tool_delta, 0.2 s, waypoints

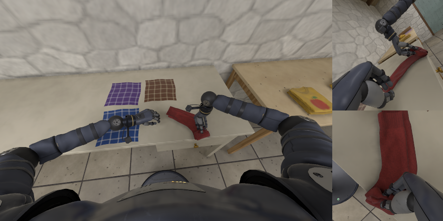R 207 613 284, 20 71 -67, -20 70 68, 3, tips 15 35 127, 22 54 127, 3 53 127, -13 47 121, -28 49 110. L -58 576 320, 48 85 22, -77 53 -36, 8, tips 15 -35 124, 21 -58 125, 4 -58 125, -12 -59 122, -28 -61 109. Base. Head -5 55. Camera 1454, 0 82 57, 100 0 0

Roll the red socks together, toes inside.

R500507497500500500497t502527491i498486495m502492496r500500500l500500500 L500500500500499499500t500500500m500500500l500500500 B500500501 E502500
